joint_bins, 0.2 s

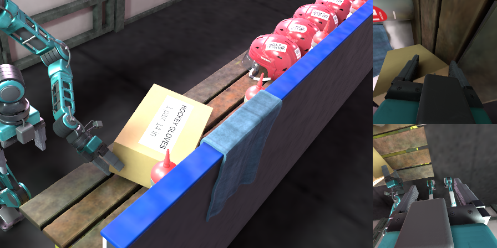R joints 92 8 -80 71 -92 101 -116, 499 4 845, 0 0 -100, 0 -100 0, 94. L joints 11 40 -43 96 -18 -55 -25, 505 307 554, 77 27 -58, -61 6 -79, 79. Torso joints 20. Camera 1118 -333 1577, -38 64 -67, 78 60 14

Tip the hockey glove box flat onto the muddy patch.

128 128 128 128 128 128 128 255 118 129 130 149 129 111 132 224 128
